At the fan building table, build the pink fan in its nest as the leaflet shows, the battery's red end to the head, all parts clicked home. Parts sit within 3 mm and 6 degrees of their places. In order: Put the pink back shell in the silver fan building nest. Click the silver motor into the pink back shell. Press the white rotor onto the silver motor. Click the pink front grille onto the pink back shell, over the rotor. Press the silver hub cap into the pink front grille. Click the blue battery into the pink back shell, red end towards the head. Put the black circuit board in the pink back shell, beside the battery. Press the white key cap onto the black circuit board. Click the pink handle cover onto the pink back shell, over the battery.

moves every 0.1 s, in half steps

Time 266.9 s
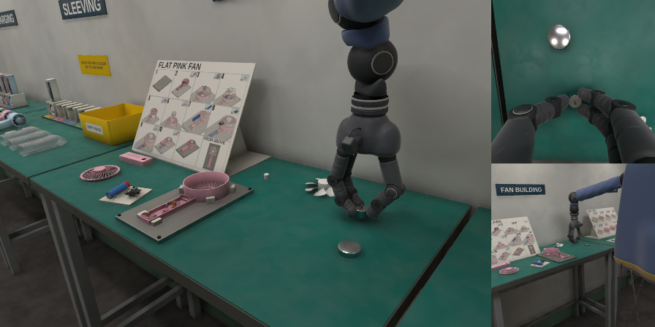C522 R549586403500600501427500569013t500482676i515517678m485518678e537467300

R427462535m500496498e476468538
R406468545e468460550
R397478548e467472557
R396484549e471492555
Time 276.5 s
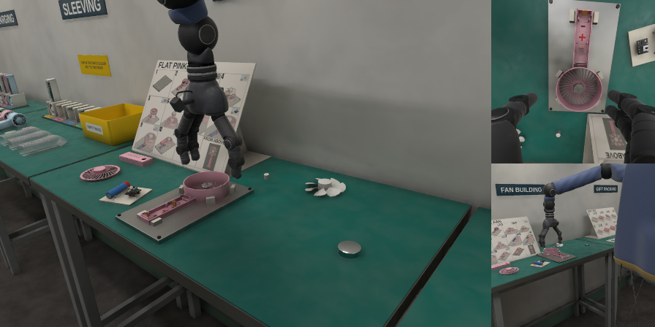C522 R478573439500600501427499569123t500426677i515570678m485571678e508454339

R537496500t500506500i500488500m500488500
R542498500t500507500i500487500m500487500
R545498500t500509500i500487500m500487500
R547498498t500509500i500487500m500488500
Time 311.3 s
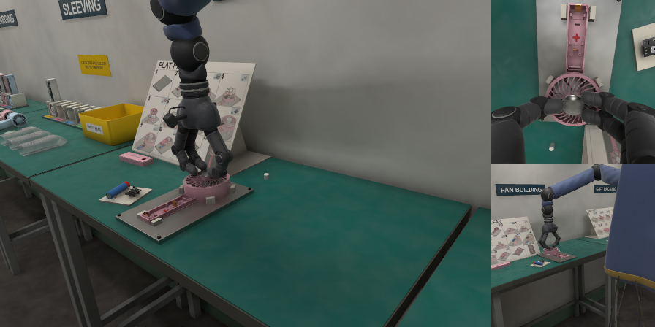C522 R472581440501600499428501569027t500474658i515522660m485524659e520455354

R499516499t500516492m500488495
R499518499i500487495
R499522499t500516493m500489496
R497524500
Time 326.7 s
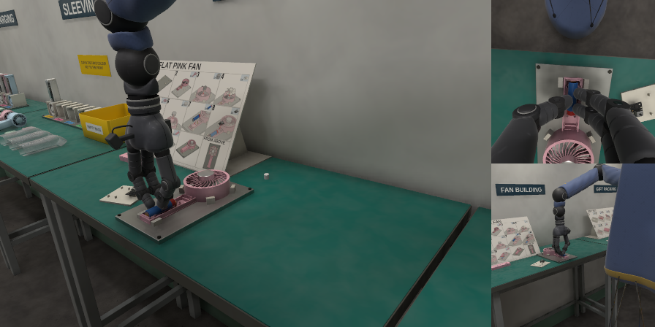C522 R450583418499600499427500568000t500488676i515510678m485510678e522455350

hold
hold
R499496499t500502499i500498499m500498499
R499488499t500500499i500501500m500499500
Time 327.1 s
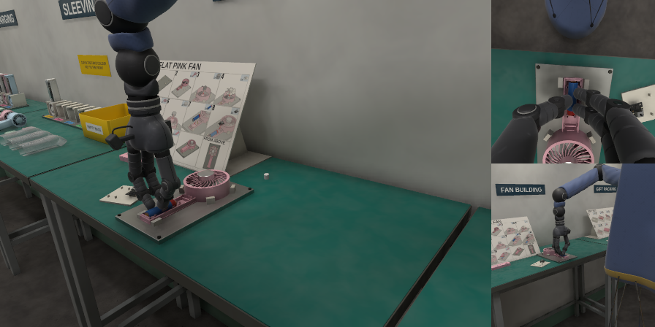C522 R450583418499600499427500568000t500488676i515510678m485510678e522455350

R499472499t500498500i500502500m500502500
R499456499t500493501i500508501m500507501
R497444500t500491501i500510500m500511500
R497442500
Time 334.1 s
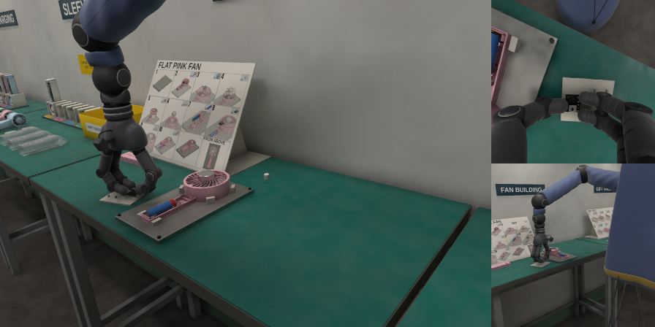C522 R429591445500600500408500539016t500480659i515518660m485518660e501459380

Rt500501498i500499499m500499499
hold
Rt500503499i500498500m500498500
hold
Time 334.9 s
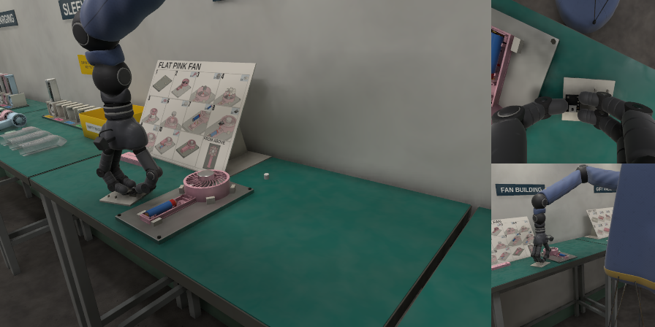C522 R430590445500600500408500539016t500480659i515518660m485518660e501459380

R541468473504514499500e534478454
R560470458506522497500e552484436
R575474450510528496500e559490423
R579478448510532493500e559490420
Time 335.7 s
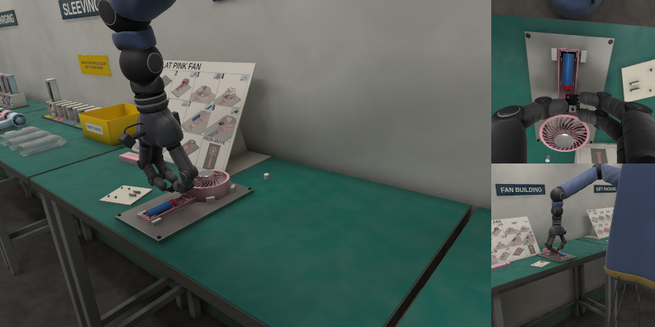C522 R456582428507599510426498568016t500480659i515518660m485518660e520453352

R514510489500504497500
R506504494
hold
hold
R499496499
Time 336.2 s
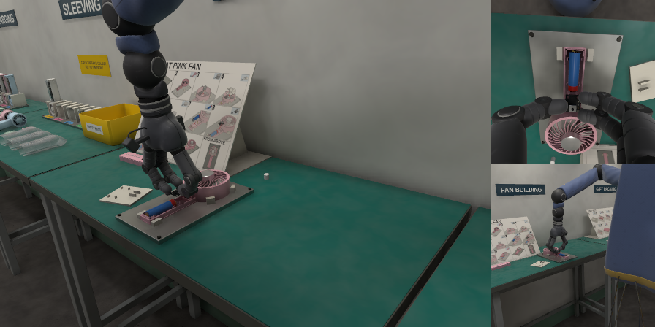C522 R459584427508599510428499569016t500480659i515518660m485518660e521454351

hold
hold
R497498500
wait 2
R499506501501502499500
R500514503
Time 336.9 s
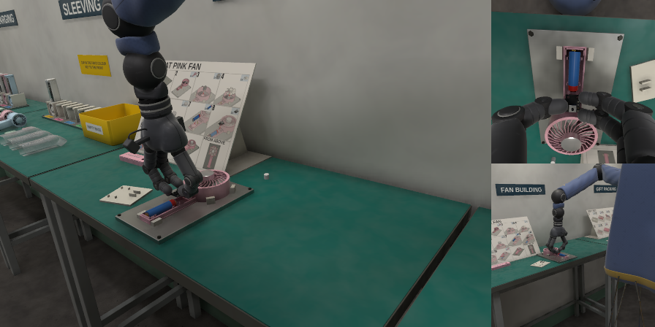C522 R459585427509599510428499570016t500480659i515518660m485518660e521454351

R500520503
R499516501
R497510500
hold
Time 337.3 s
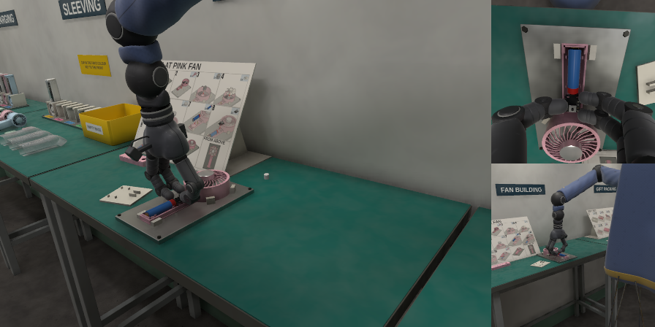C522 R459588427509599510428499570016t500480659i515518660m485518660e522457352

hold
Rt500502499i500499499m500498499
Rt500501500i500499500m500499500
Rt500499500i500501500m500501500
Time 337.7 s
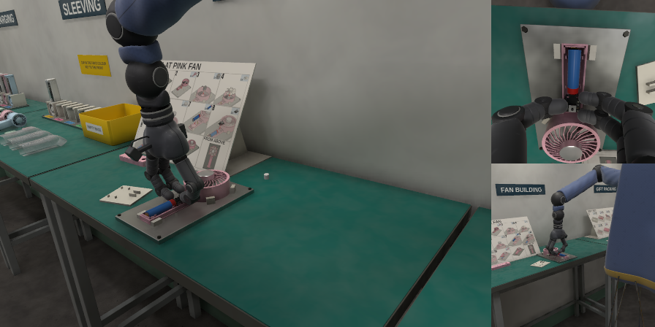C522 R459588427509599510428499570016t500480659i515518660m485518660e522457352

Rt500498500i500502500m500503500
Rt500496500i500504500m500504500
Rt500495500i500505500m500505500
Rt500497500i500505501
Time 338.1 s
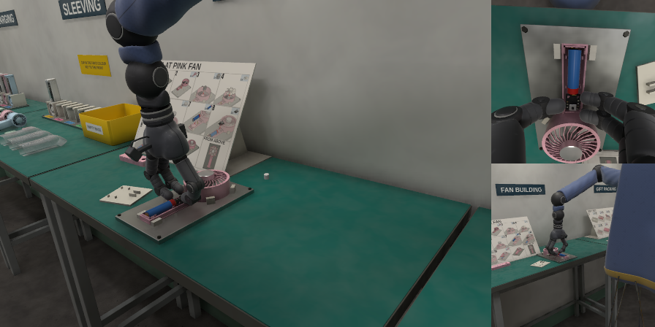C522 R459588427509599510428499570022t500476659i515520660m485522660e522457352

Ri500504501
Ri500504501
hold
hold
hold
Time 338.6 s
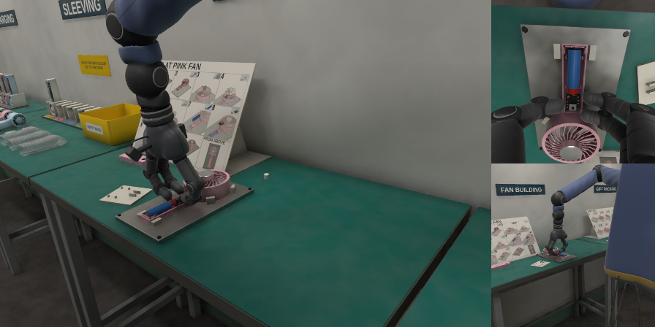C522 R459588427509599510428499570027t500475659i515525660m485524660e522457352

R497480500t500505500i500496500m500496500
R500460500i500495500m500495500e496474490
R514444506499504499500t500505500i500495500m500495500
R531444514499506499500t500501499i500499499m500499499
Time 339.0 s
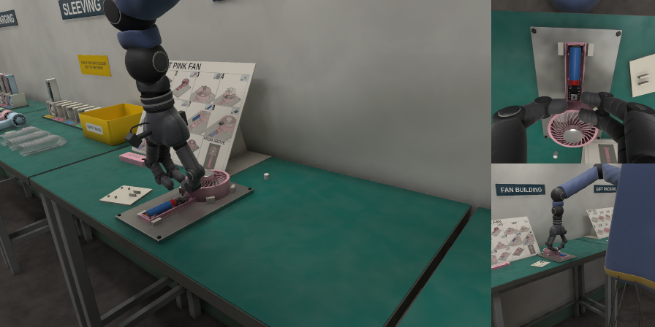C522 R461580428510599510429500571017t500480659i515520660m485519660e521452350

R561462526497514503500t500506496i500495497m500495497
R584484535496522504500t500500499i500498499m500498499
R596498539496526504500t500504497i500495498m500495498e514514483
R595502540496528504500t500498502i500500502m500501502e510514490
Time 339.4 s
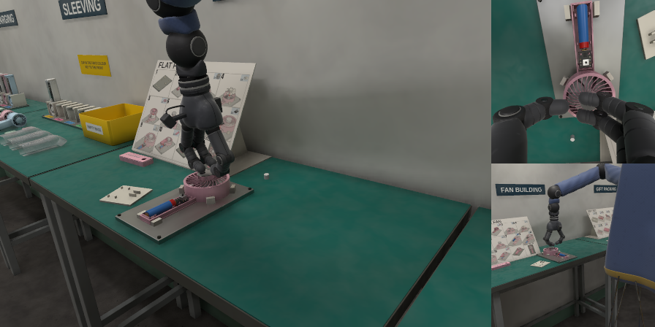C522 R480577435507600506441500581011t500483656i515517658m485516658e524452345

R592500543496532504500t500501500i500499500m500499500e507518499
R588500547496532504500t500498503i500502502m500502502e504522507
R581502557497530506500i500501501m500502501e496524524
R573504569497528506500t500498501e489526537
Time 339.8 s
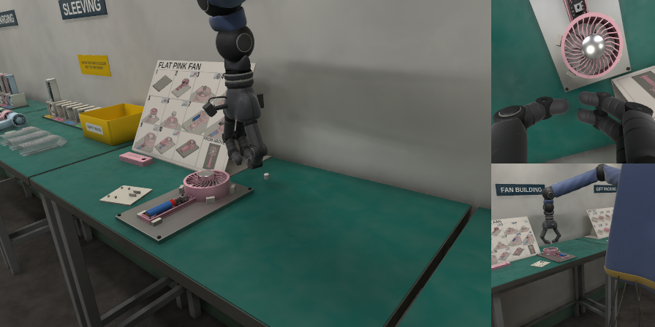C522 R498578446502600501461500592014t500481659i515518660m485517660e524456347

R553510575499524504500e481528551
R533518572499518501500
R515524548500510500500
R504524521501504499500
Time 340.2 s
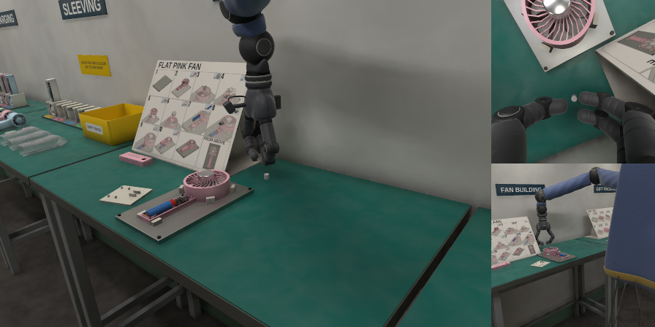C522 R505583458500600499472501596015t500480658i515518660m485518660e520461357

R500518503
R497510500
hold
hold
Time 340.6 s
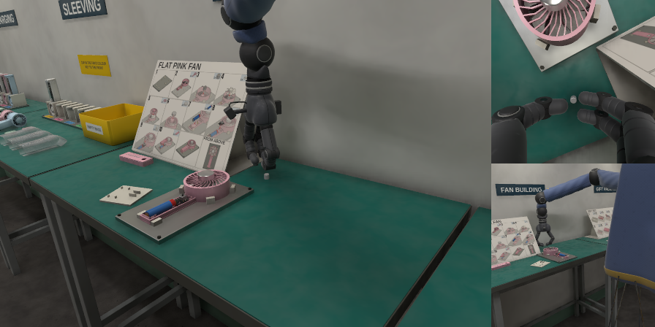C522 R505585459500600500472500596015t500480658i515518660m485518660e520463358

hold
hold
hold
R497510500t500502500i500499500m500499500
R499524501t500504499i500497499m500497499
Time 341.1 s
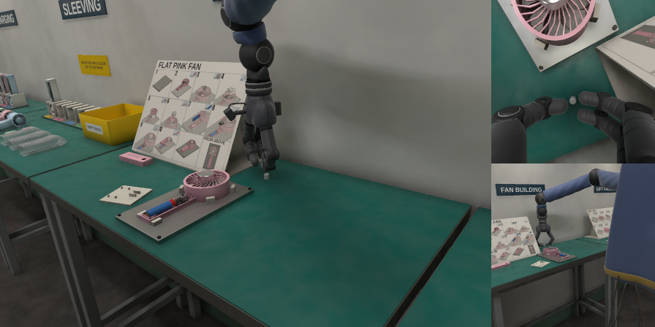C522 R505587459501600500472500596014t500481658i515518660m485518660e520463358

R497530500501500501500t500501500i500499500m500499500
R497526500
R499514499
hold
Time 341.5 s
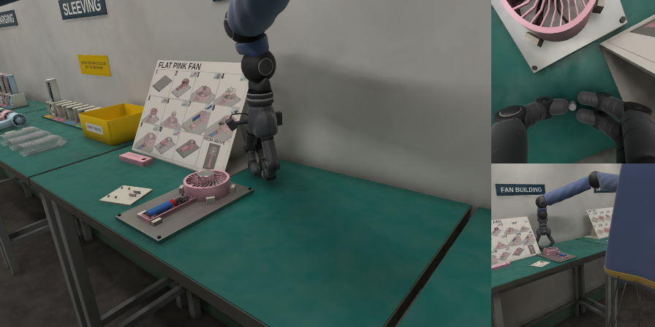C522 R505592459500600500472500596012t500482658i515516660m485517660e521467358

hold
Rt500504500i500496500m500496500
R497496500i500495500m500495500
Rt500504500i500495500
Rt500504500i500495500m500495500
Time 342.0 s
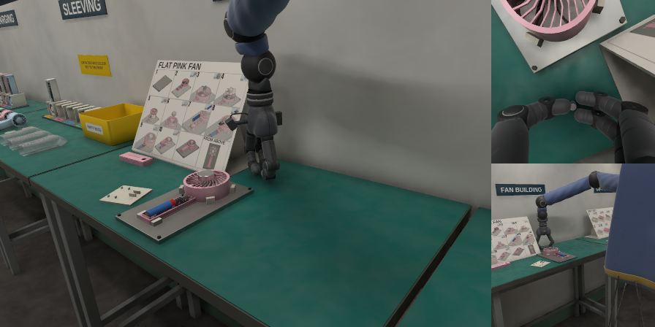C522 R505592459500600500472500596005t500485658i515512660m485513660e521467358

Rt500501500i500495500m500498500
Rt500499500i500500499m500499500
Rt500502499i500498499m500498499
Rt500503499m500497499
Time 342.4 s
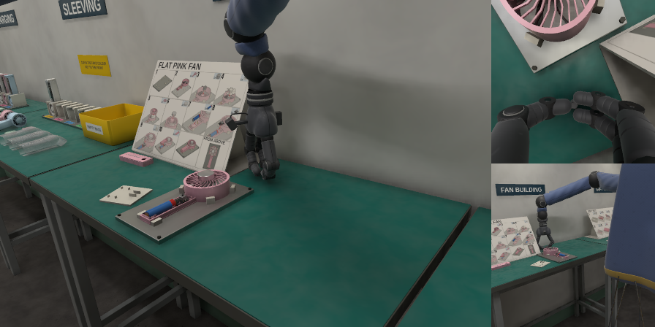C522 R505592459500600500472500596002t500486658i515510659m485511660e521467358

Ri500498499
Rt500503499i500498500m500497499
Rt500502499i500498500
Rt500501500
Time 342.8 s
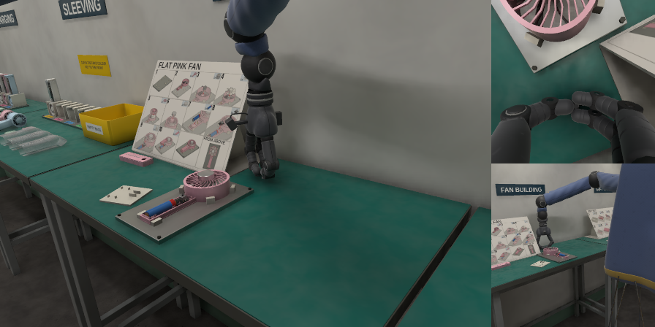C522 R505592459500600500472500596000t500490657i515508659m485508659e521467358

hold
hold
hold
Rt500501500i500499500m500499500
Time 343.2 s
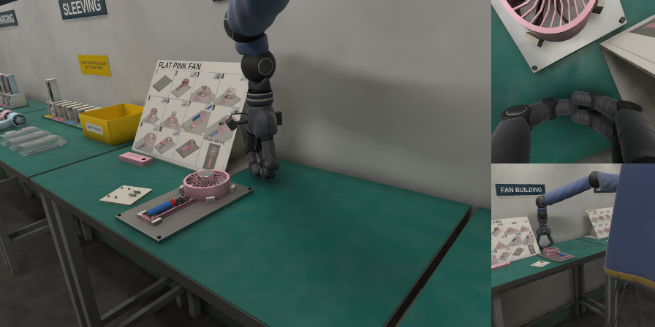C522 R505592459500600500472500596000t500490657i515506659m485507659e521467358

hold
Rm500499500
Rt500502499i500498499m500498499
hold
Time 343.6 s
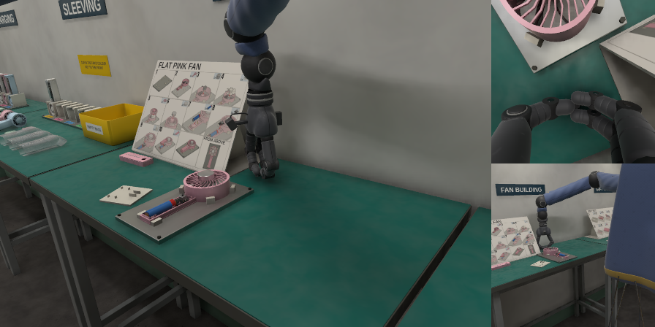C522 R505592459500600500472500596000t500491657i515506659m485506659e521467358

hold
Ri500499500m500499500
Rt500499500i500500501m500500501
Rt500497501i500504501m500504501
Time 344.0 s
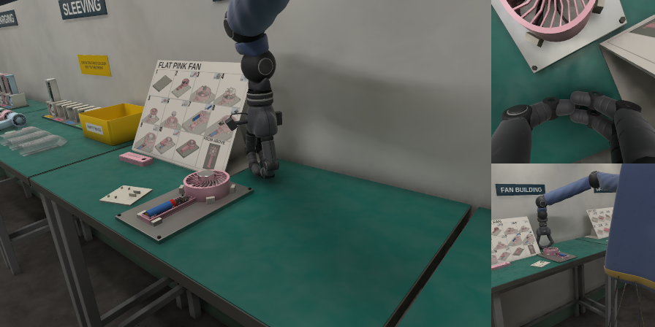C522 R505592459500600500472500596000t500491657i515506659m485506659e521467358

Rt500492501i500509501m500509501
Rt500490501i500512500m500511501
hold
Rm500505500
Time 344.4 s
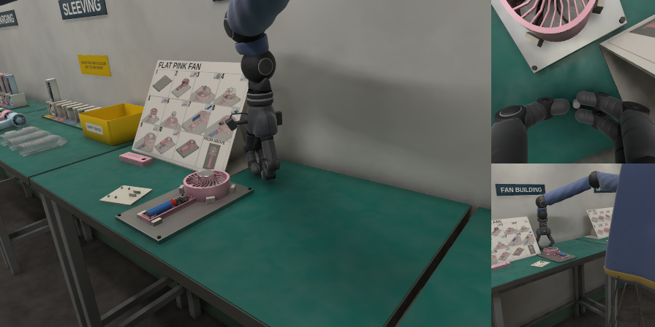C522 R505592459500600500472500596009t500483658i515514660m485515660e521467358

hold
hold
R497494500
R497484500e496492504
R497474500
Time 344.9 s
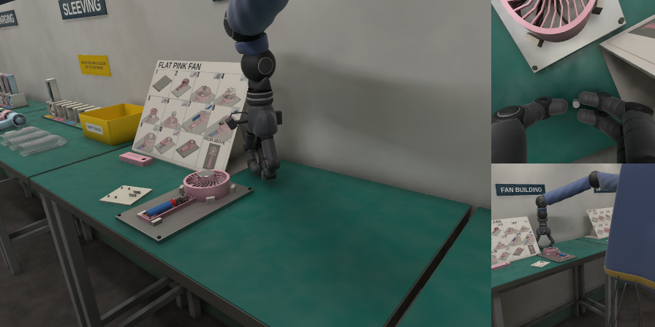C522 R505591459500600500472500596015t500480658i515518660m485518660e521466358

R496470499
R497472497
R499480499
R500488500
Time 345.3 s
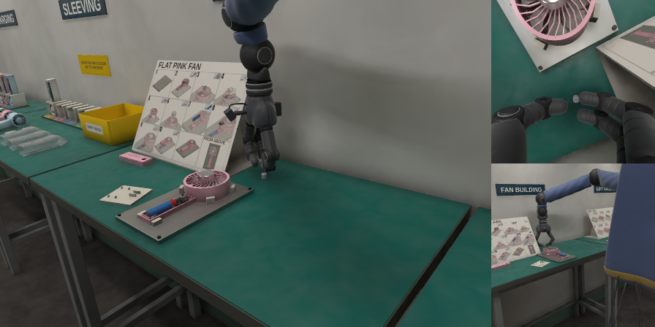C522 R505586459500600501472499596015t500480659i515518660m485518660e521463357

hold
hold
hold
R492510503499500499500t500502500
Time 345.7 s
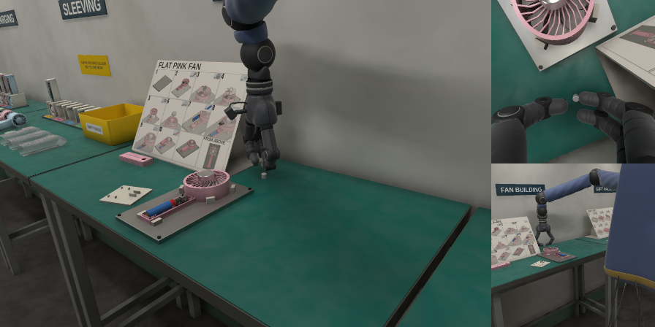C522 R505586459500600500472500596015t500480659i515518660m485518660e521463357

R489522506t500504499i500498499m500498499
R490530507t500502500i500499500m500499500
R494526503t500502499i500498499m500498499
R494514500t500499501i500500501m500500501
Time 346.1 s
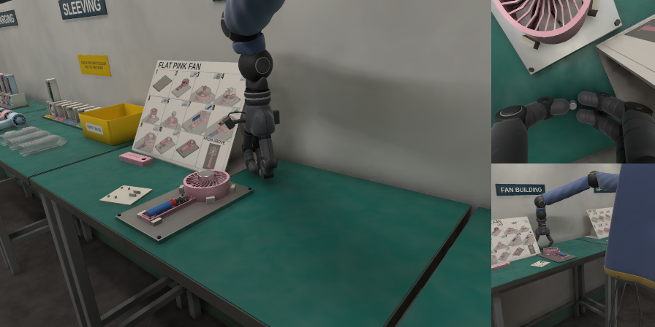C522 R504592460500600500472500596011t500483658i515517659m485516659e520467360

Ri500500501
R497496500
Rt500504500i500496500m500496500
Rt500505500i500495500m500495500
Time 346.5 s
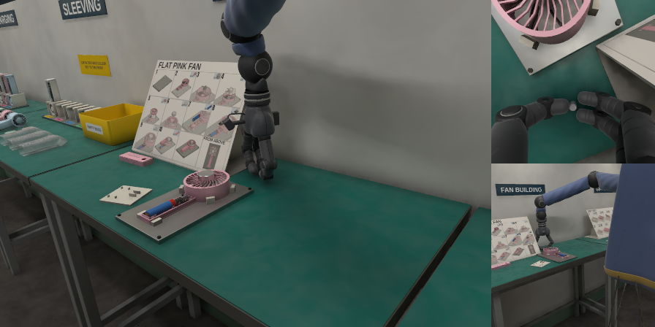C522 R504592460500600500472500596009t500484659i515515660m485515660e520467360

Ri500495500m500495500
Rt500504500i500495500m500495500
Rt500499500i500495500m500499500
Ri500495500
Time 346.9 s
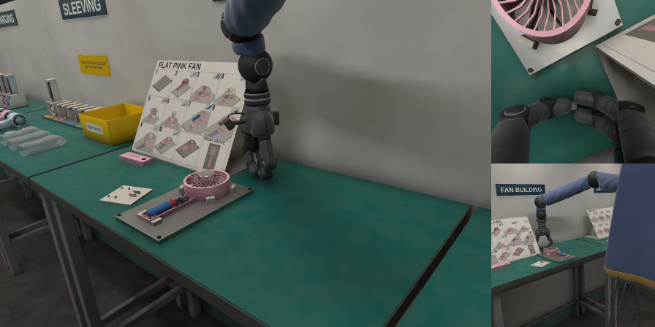C522 R504592460500600500472500596003t500486659i515509660m485513661e520467360

Rt500501498i500500499m500497498
Rt500505497i500499498m500495497
Rt500504498i500500499m500496498
hold
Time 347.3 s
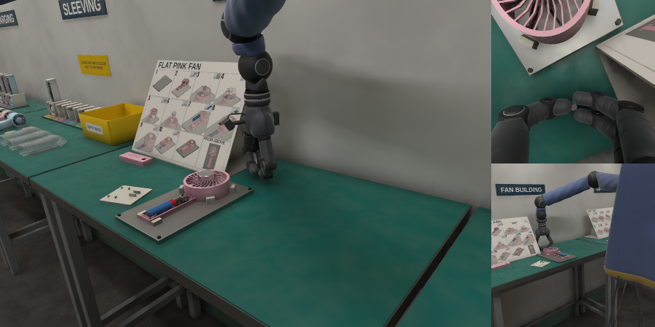C522 R504592460500600500472500596002t500486659i515508659m485513661e520467360

Rt500503499
hold
Rm500495498
R497494500
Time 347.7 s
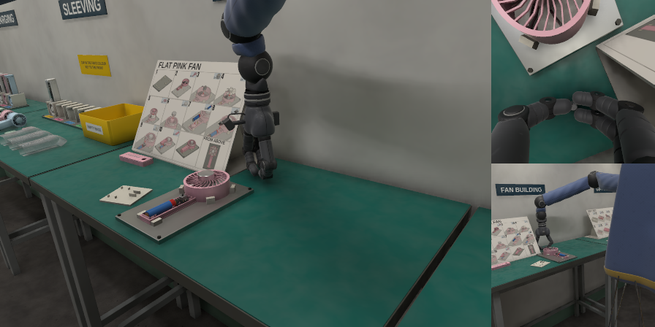C522 R504592460500600500472500596002t500486659i515508659m485513661e520467360

R497482500
R497468494t500503498e497482497
R498450476500496500500m500495497
R498440453500490500500
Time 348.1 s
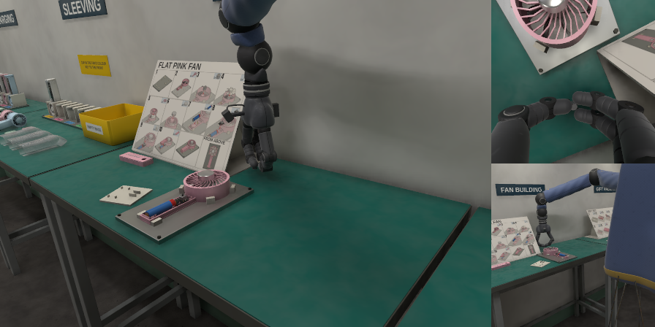C522 R504585457500600500470500595002t500487659i515508659m485513661e520463358

R491452427500484500500
R477474410500478500500t500504498m500494497e531476432
R450486417499474501500
R422486434499472501500
